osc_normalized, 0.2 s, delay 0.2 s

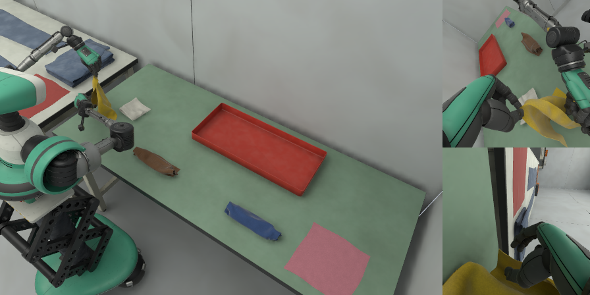R 483 273 77, 75 23 -62, -26 97 5, 36, tips 15 21 124, 24 72 125, 6 72 125, -10 40 66, -21 39 59. L 542 239 251, 12 -1 -99, 2 100 0, 0, tips 16 -41 122, 17 -55 124, 7 -45 63, -10 -43 56, -22 -42 51. Base. Camera -218 -1026 1274, 55 36 -76, 58 -82 3

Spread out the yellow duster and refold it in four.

[0.054, 0.022, -0.038, 0.000, 0.000, 0.000, 0.25, 0.000, 0.000, 0.000, 0.000, 0.000, 0.000, 0.000, 0.000, 0.000, 0.000, 0.000, 0.000, 0.000, 0.000, 0.000, 0.000, 0.000, 0.000, 0.000, 0.000, 0.000, 1.00, 0.000, 0.000, 0.000, 0.000, 0.000, 0.000, 0.000, 0.000, 0.000, 0.000, 0.000, 0.000, 0.000, 0.000, 0.000, 0.000, 0.000, 0.000]
